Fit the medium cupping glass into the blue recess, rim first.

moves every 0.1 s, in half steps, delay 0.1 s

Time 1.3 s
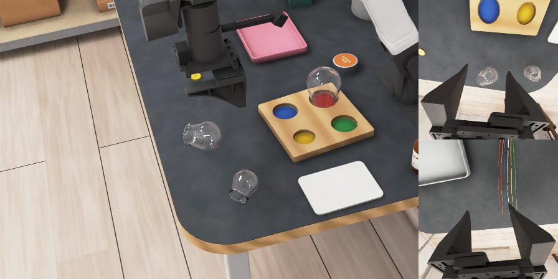C542 R455689634503600500524500403075 L492691490502600501525500403075

hold
L498502496500504504500
L495506492501510510500
L491508489501516516500
L489510483504522524500
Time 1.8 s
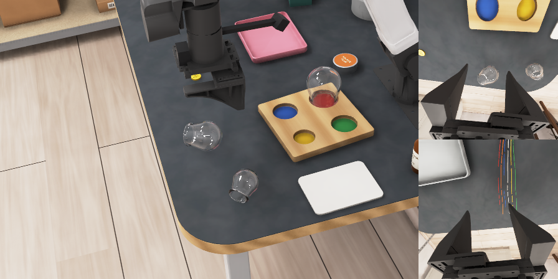C542 R455689634503600500524500403075 L491692490498600501520502402075

L486510477504526528500
L486510475504528530500
L484510477502528530500
L486512477502526530500
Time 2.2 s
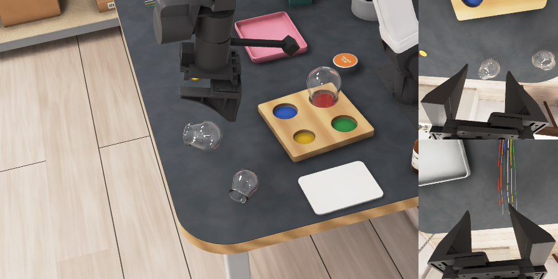C542 R455689634503600500524500403075 L488694485481598506502506400075

L487512479504526528500
L487512479504528528500
L485512483504528530500
L487512487504528530500
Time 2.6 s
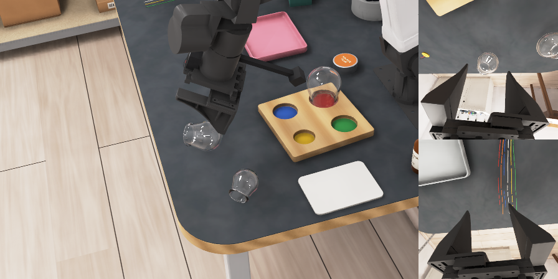C542 R455689634503600500524500403075 L486697481464592513482507402075

L487510491502526528500
L488508495502522524500
L490506499501518520500
L494504500503514516500
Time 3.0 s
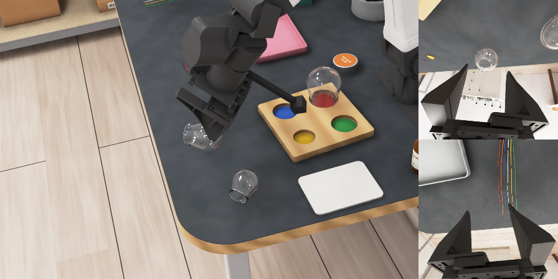C542 R455689634503600500524500403075 L483699479451585522465504406075

L498502500501510510500
hold
hold
L498500500
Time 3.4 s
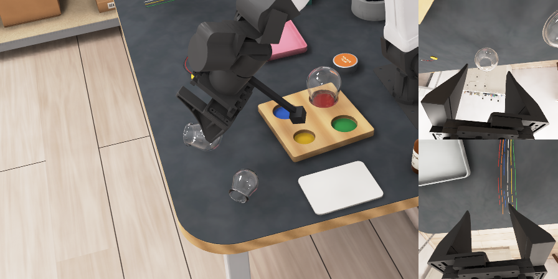C542 R455689634503600500524500403075 L483700479448582525460503408075

L492510507500498502500
L485524511
L479536515500498500500
L475540518500498498500
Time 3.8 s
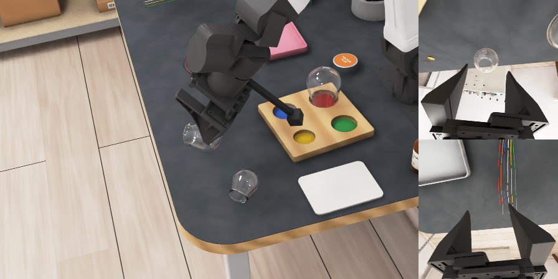C542 R455689634503600500524500403075 L480702481447581524461502408075

L475542516
L479538513
L485530509
L488522507
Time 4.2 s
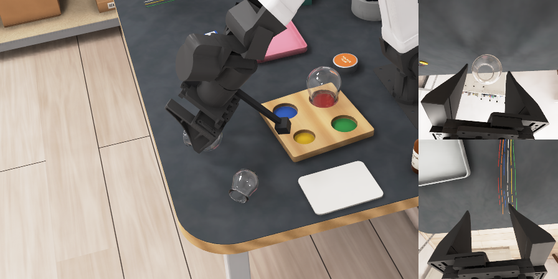C542 R455689634503600500524500403075 L476709484447582524461502408075

L494514504
hold
hold
L500504500500498500460
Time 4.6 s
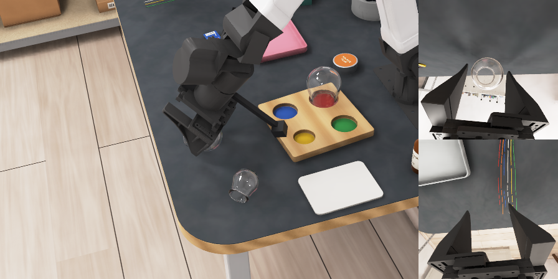C542 R455689634503600500524500403075 L475711484447582524461502408075

L500504500500498500460
L500504502500500500460
L500504502500500498460
L500504502500500498490
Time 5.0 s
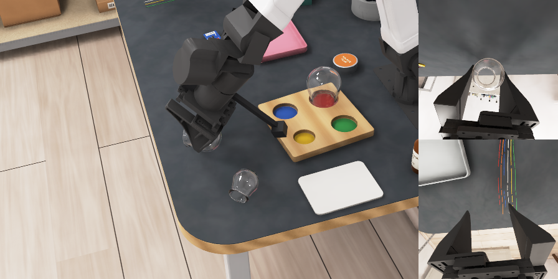C542 R455689634503600500524500403075 L474711484447581524462502408053

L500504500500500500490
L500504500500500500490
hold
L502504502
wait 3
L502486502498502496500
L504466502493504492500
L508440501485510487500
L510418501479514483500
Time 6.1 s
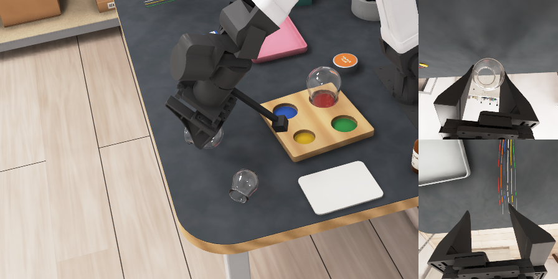C542 R455689634503600500524500403075 L476708485452585523460502408053

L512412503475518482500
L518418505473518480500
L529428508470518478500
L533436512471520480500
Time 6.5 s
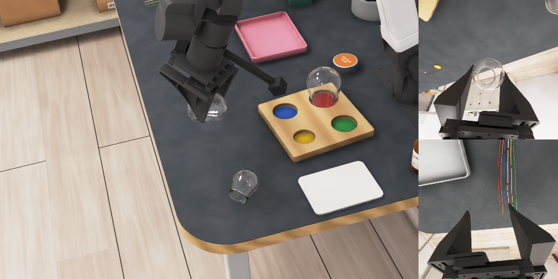C542 R455689634503600500524500403075 L480694485468594512450494414053

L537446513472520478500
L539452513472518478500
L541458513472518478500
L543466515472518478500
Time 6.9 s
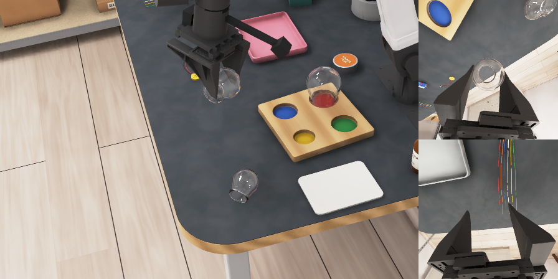C542 R455689634503600500524500403075 L488685488485599497438488423054

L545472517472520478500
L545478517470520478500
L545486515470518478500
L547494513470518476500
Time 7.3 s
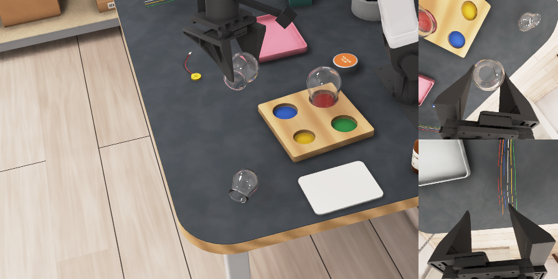C542 R455689634503600500524500403075 L496681491499598480426486434054

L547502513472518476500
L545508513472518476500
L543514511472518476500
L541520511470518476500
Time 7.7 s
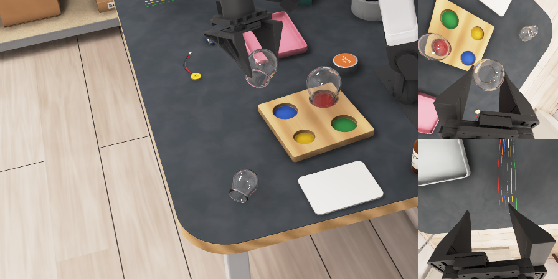C542 R455689634503600500524500403075 L505683494512591461416488446054

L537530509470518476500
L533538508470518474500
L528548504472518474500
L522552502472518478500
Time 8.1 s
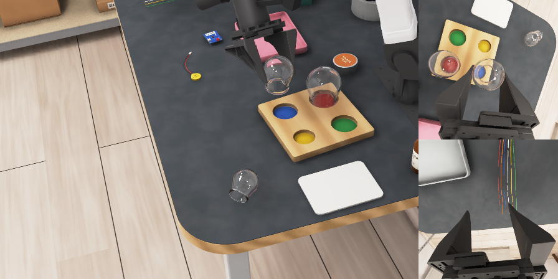C542 R455689634503600500524500403075 L512690497520580443409494459054

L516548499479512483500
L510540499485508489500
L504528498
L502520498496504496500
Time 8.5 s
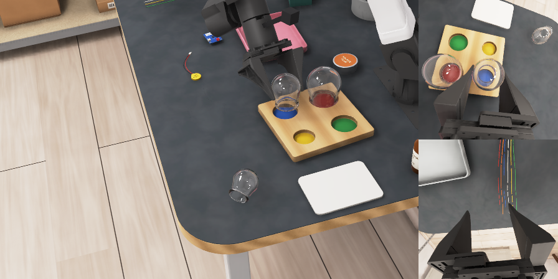C542 R455689634503600500524500403075 L515699497523571433406499466054

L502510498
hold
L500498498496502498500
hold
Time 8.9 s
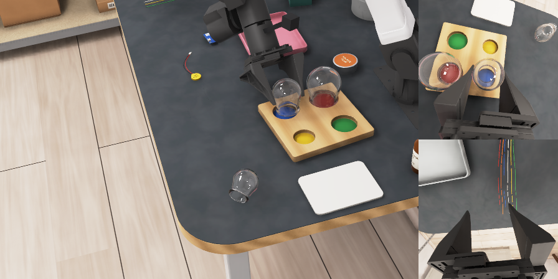C542 R455689634503600500524500403075 L515702497523570433406499466054

hold
L498496500506500502500
L496494504514500505500
L494494506521500507500
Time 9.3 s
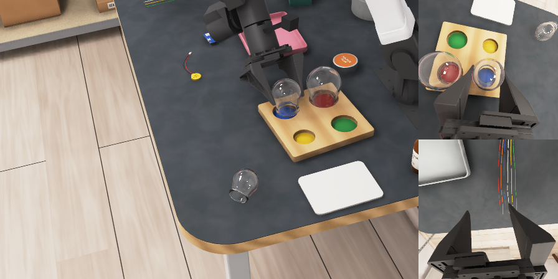C542 R455689634503600500524500403075 L515702497523572435406500466054

L496492504518500505500
L500494500512500503500
L500496500504500502500
hold
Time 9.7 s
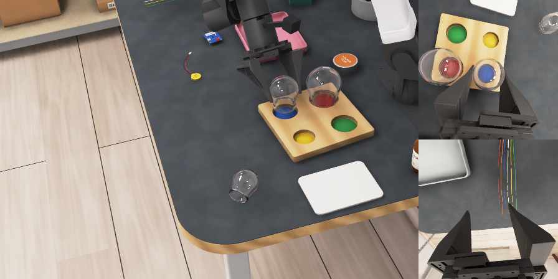C542 R455689634503600500524500403075 L514701499521580443406500466054

hold
L502504496
L502510496
L502514496
L502516496
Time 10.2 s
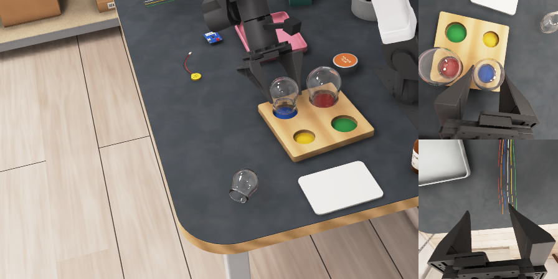C542 R455689634503600500524500403075 L514702498520580443406500466054

L502516496
L502514498
L500512498
L502508496
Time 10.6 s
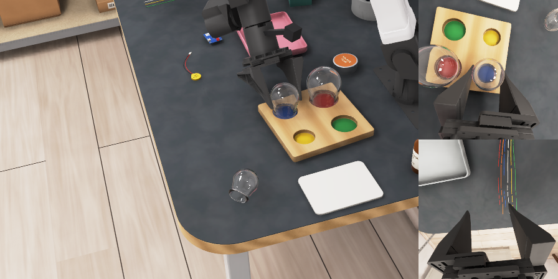C542 R455689634503600500524500403075 L514706498520580443406500466054

hold
L502508498
hold
hold
L500500500500500500500
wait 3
L500500500500500500510
hold
hold
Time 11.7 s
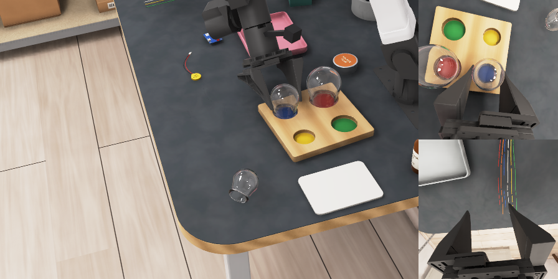C542 R455689634503600500524500403075 L514706499520580443406500466062

hold
L498498502
L497490508500500498500
L493476515
L492456525504500500500
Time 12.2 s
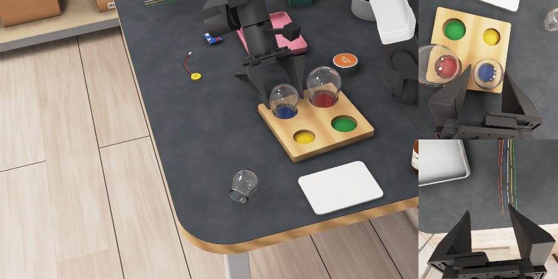C542 R455689634503600500524500403075 L514705499521580443406500466064

L490440531512500503505
L488426535523500508500
L488424533529498512506
L492434529527500510500
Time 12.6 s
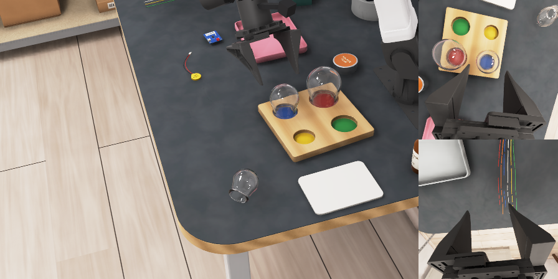C542 R455689634503600500524500403075 L511693505518586452406501466075

L496452522519502507500
L499472510510500503500
L500488502
hold
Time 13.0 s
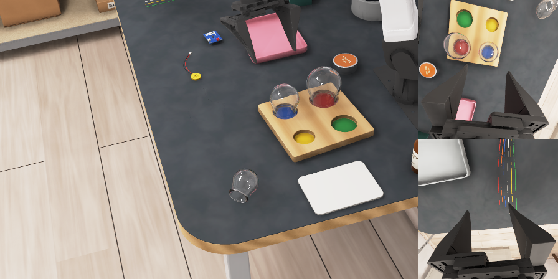C542 R455689634503600500524500403075 L510685508515591461406501466075

hold
hold
hold
hold
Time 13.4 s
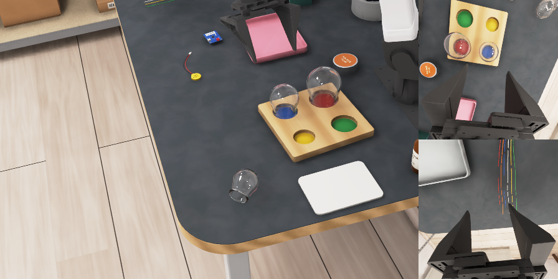C542 R455689634503600500524500403075 L510685508515591461406501466075

hold
hold
hold
hold
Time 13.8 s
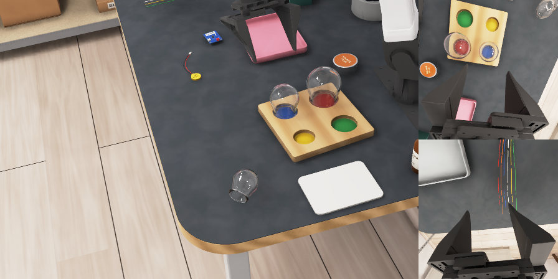C542 R455689634503600500524500403075 L510685508515591461406501466075

done
